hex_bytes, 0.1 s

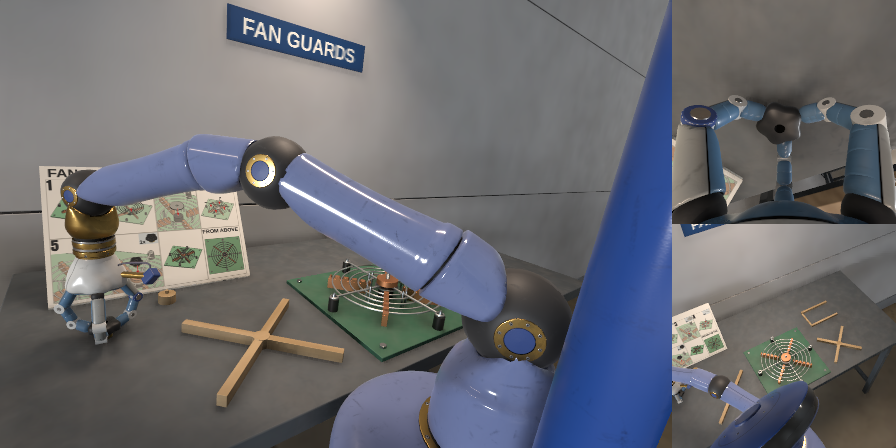R -378 382 544, 1 100 0, -47 0 -88, 38, tips 0 -30 133, 23 13 132, -21 13 130. Base. Camera 395, 3 25 97, 99 -10 0

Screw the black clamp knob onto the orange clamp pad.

8127E6746800800800D5D8007ED80681B80C80E7E380F812800800800
